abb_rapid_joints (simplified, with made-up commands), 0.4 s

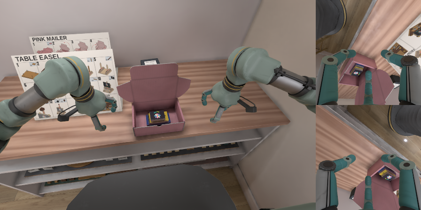R joints 66 58 -60 123 119 -123 8, 439 -283 951, 15 2 -99, -9 100 1, 70, tips 0 -43 146, 38 22 146, -38 21 146. L joints 63 35 -56 120 122 -140 9, 467 147 952, 19 -6 -98, 45 89 3, 69, tips 0 42 146, 36 -21 146, -37 -21 147. Torso joints 373. Base. Head -8 49. Camera 103 -12 1405, 65 -9 -75, -14 -99 0
T_ROB_R: MoveAbsJ [65.6,57.5,-60.2,123.4,119.2,-122.8,7.8], v10, fine, tool0;
T_ROB_R: g_MoveTo 70.3;
T_ROB_R: Set_thumb [0.0,-42.9,146.3];
T_ROB_R: Set_index [37.5,21.5,146.4];
T_ROB_R: Set_middle [-37.6,21.3,146.4];
T_ROB_L: MoveAbsJ [63.4,34.5,-56.4,120.1,121.7,-139.7,9.2], v10, fine, tool0;
T_ROB_L: g_MoveTo 68.7;
T_ROB_L: Set_thumb [0.0,42.4,146.1];
T_ROB_L: Set_index [36.4,-21.0,146.4];
T_ROB_L: Set_middle [-37.1,-20.9,146.5];
Set_torso [372.9];
Set_base [0.0,0.0,0.0];
Set_head [-8.0,48.6];

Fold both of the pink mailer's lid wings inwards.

T_ROB_R: MoveAbsJ [59.7,53.5,-51.4,117.3,111.4,-120.4,-18.3], v150, fine, tool0;
T_ROB_R: g_MoveTo 70.7;
T_ROB_R: Set_thumb [0.0,-43.4,146.4];
T_ROB_R: Set_index [37.3,21.4,146.4];
T_ROB_R: Set_middle [-37.3,21.3,146.4];
T_ROB_L: MoveAbsJ [55.5,28.3,-43.2,111.2,106.9,-137.5,-25.8], v200, fine, tool0;
T_ROB_L: g_MoveTo 69.6;
T_ROB_L: Set_thumb [0.0,42.6,146.1];
T_ROB_L: Set_index [36.9,-21.4,146.4];
T_ROB_L: Set_middle [-37.7,-21.1,146.6];
